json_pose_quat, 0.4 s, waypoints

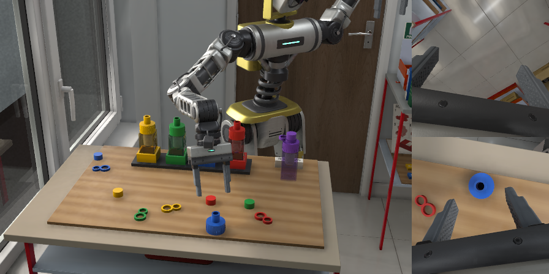R 547 -559 121, 37 -9 -92, -25 -97 0, 67. L 277 294 455, 0 0 -100, 0 100 0, 110. Base. Camera 1627 -1169 847, -80 43 -42, 48 88 0
{"right": {"position": [0.547, -0.559, 0.121], "rotation": [0.022, 0.973, -0.122, 0.194], "gripper": 0.067}, "left": {"position": [0.277, 0.294, 0.455], "rotation": [0.001, 0.000, 1.000, 0.000], "gripper": 0.110}, "base": [0.000, 0.000, 0.000]}

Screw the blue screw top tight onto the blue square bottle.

{"right": {"position": [0.570, -0.562, 0.096], "rotation": [0.013, 0.975, -0.053, 0.215]}}
